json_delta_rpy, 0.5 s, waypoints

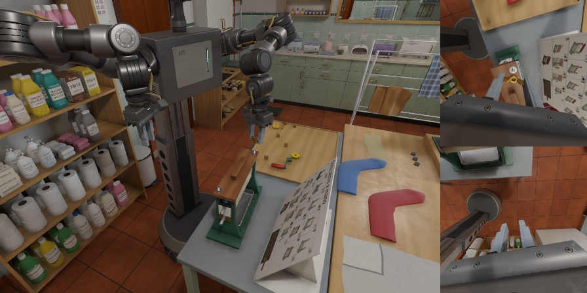R 349 -391 1230, 0 0 -100, 48 -88 0, 24. L 505 -28 1134, 0 0 -100, 99 -15 0, 41. Base. Camera 958 -676 1614, -59 59 -55, 72 70 -3

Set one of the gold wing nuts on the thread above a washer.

{"right": {"position": {"x": 0.2, "y": 0.4, "z": 0.0}, "rotation": {"roll": -0.1, "pitch": 0.0, "yaw": -0.5}}, "left": {"position": {"x": -1.6, "y": -3.5, "z": -29.3}, "rotation": {"roll": 0.0, "pitch": 0.1, "yaw": -0.4}, "grip": 0.28}}
